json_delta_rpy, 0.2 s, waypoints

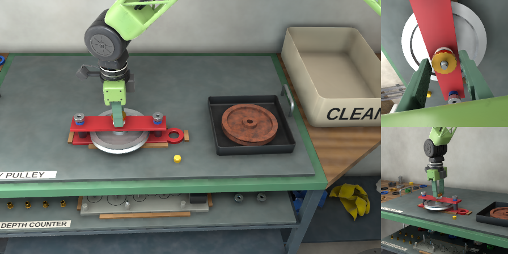R 966 93 85, 0 0 -100, 42 -91 0, 46. Camera 567 758 775, 21 -70 -68, -94 -33 4

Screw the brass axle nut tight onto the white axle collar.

{"arm": {"position": {"x": 0.1, "y": 1.1, "z": 0.0}, "rotation": {"roll": 0.0, "pitch": 0.0, "yaw": 20.0}}}
